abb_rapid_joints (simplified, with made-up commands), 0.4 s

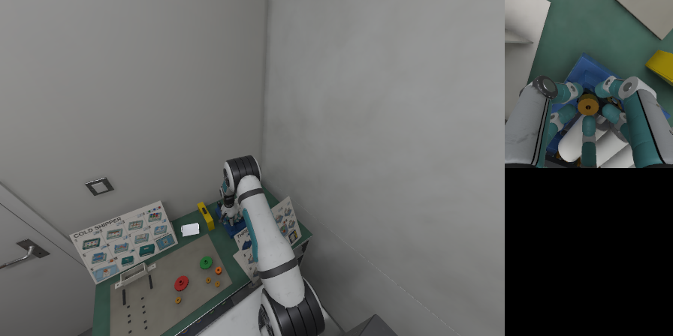R joints 11 55 91 1 34 8, 622 -105 145, 0 1 -100, 94 -34 -1, 36, tips 0 -26 146, 25 -8 146, 15 21 146, -15 21 146, -24 -8 146. Torso joints 872. Base. Camera 16 138 1033, 67 -44 -60, -55 -83 0
MoveAbsJ [10.8,54.9,91.0,0.8,34.2,8.4], v10, fine, tool0;
g_MoveTo 36.1;
Set_thumb [0.0,-25.8,146.4];
Set_index [25.0,-8.3,146.4];
Set_middle [15.2,21.2,146.3];
Set_ring [-15.4,21.2,146.2];
Set_little [-24.4,-7.7,146.4];
Set_torso [872.2];
Set_base [0.0,0.0,0.0];

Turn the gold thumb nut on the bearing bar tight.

MoveAbsJ [10.7,54.9,91.0,0.3,34.0,-40.0], v10, fine, tool0;
g_MoveTo 36.0;
Set_thumb [0.0,-25.9,146.4];
Set_index [25.3,-8.3,146.4];
Set_middle [15.2,21.1,146.0];
Set_ring [-14.6,21.0,146.2];
Set_little [-24.1,-7.8,146.5];
Set_base [0.0,0.1,0.0];
